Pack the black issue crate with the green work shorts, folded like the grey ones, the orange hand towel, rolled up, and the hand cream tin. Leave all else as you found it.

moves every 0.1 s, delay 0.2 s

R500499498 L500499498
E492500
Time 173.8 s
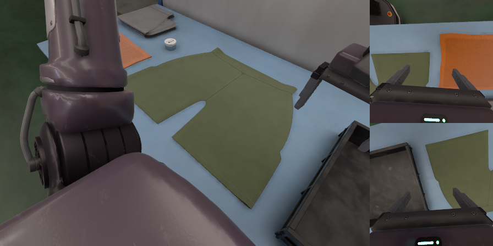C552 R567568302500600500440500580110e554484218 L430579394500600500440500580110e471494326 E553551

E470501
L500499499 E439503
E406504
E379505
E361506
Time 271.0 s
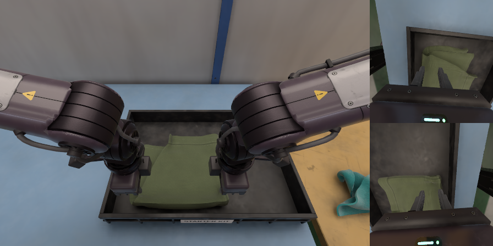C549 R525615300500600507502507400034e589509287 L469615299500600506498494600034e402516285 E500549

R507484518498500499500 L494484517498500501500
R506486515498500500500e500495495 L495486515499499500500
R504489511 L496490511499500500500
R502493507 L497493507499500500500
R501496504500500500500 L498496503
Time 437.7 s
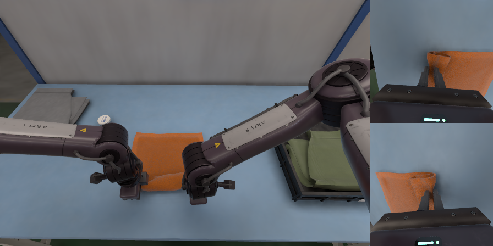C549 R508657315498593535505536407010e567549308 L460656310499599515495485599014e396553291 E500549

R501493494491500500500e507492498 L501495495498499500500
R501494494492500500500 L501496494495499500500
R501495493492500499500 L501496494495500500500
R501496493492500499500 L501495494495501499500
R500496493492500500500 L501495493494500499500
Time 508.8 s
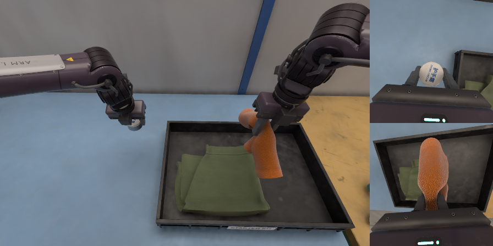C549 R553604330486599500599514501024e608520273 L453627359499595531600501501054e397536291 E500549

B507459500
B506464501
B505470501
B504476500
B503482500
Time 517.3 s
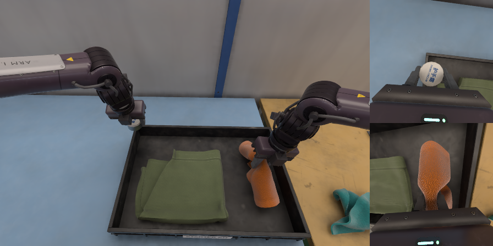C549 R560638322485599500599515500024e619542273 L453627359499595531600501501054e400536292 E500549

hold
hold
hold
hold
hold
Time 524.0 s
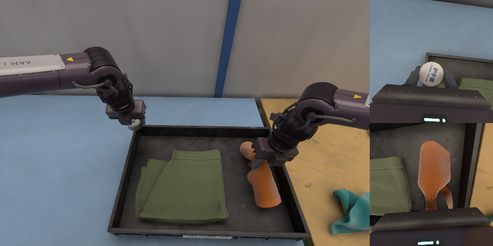C549 R561640322487599500599513500024e619542274 L453627359499595531600501501054e400536292 E500549

R503507500500500498500
R503506500500500498500
R503506499500500497500
R503507499500500497500
R502507499500500497500
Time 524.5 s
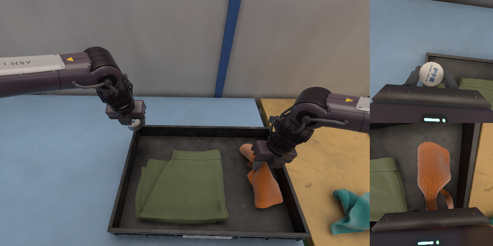C549 R563644323491600500600509500024e618543276 L453627359499595531600501501054e400536292 E500549

R502506499501500497500
R502506499501500497500
R501504499500500498500
R500502499
R500501499500500499500
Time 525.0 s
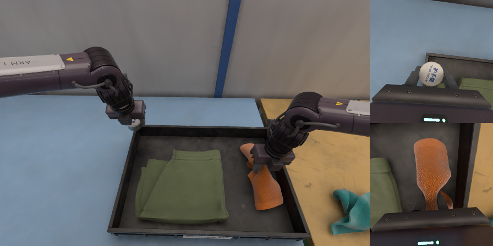C549 R565648323496600501600504500024e616544279 L453627359499595531600501501054e400536292 E500549

hold
hold
hold
R499500499500500499500
R499501499500500498500
R498503499500500496500
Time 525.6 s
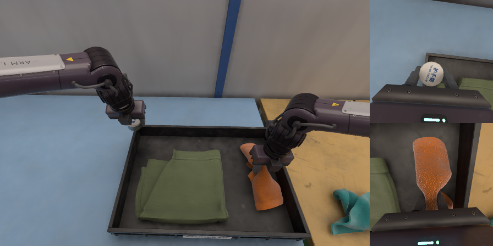C549 R565649323497600500600503500024e616544280 L453627359499595531600501501054e400536292 E500549

R497504499500500494500
R496504499500500494500
R496504499500500494500
R496504499500500494500
R496503498500500494500
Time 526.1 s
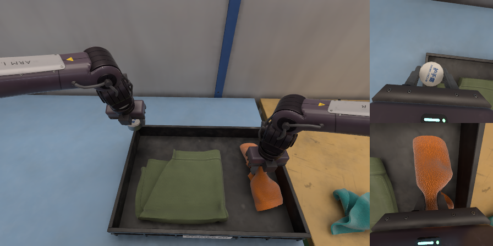C549 R564651323505600500600495500024e611544285 L453627359499595531600501501054e400536292 E500549

R495503498501500494500
R495503499501500495508
R495503498500500495500
R495502498500500495500
R495502499500500496500
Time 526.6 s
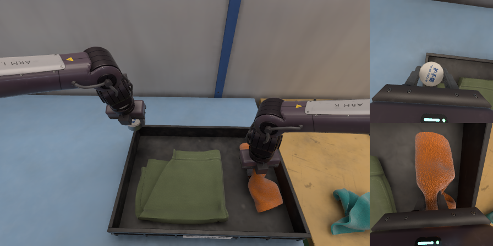C549 R561653323515599501599485500024e604545291 L453627359499595531600501501054e400536292 E500549

R497501499500500497512
hold
R501499499500500501525
R501499499500500502500
R501498499500500502532
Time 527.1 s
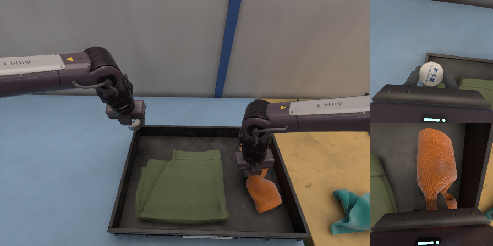C549 R559654323521598500598479500023e599545295 L453627359499595531600501501054e400536292 E500549

R502498499500500502500
R502498499500500503516
R502499499500500503500
R501499499500500503508
R501498499
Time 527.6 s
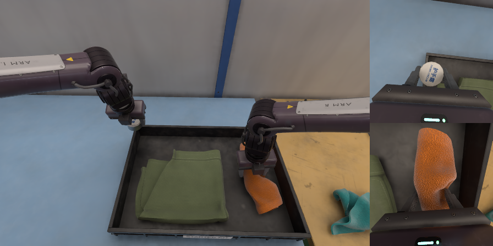C549 R560654323517599500599483500072e603545293 L453627359499595531600501501054e400536292 E500549

R501498499500500502500
R501498498500500502500
R501499498500500502500
R501499499
hold
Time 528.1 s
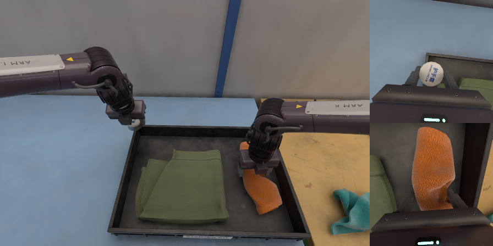C549 R561653323513599500599487500080e605545290 L453627359499595531600501501054e400536292 E500549

hold
hold
R500497499 L502500498
R500495499 L505501498
R500493499 L508502498
R500491499500500501500 L510503497
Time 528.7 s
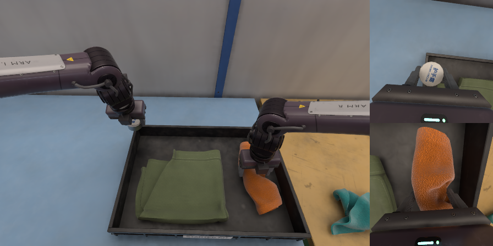C549 R561653323512599500599488500080e606545290 L453627359499595531600501501054e401536292 E500549

R500488498 L512505497
R500486498501500501500 L513506497
R499485498501500502500 L514507497
R500485497 L514509496
R500486497500500501500 L513510496
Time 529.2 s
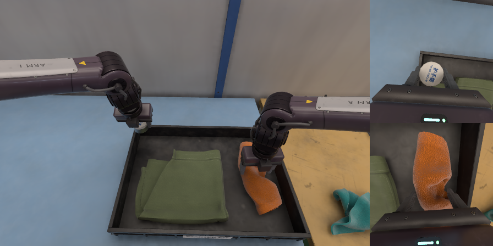C549 R561648323510599501599490500080e608543287 L459629358499595531600501501054e404537295 E500549

R500486497500500502500 L510510497
R500486496 L508510497
R500486495500500501500 L506511497
R500487493500500502500 L504512498
R501487491 L503513498
